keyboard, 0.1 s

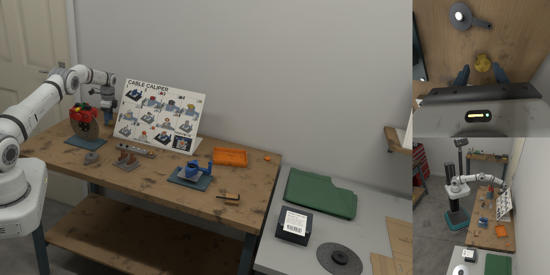R -435 816 1621, 0 100 0, 5 0 100, 55. Base. Camera 852, 5 47 88, 99 -10 0

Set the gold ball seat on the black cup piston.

> f4
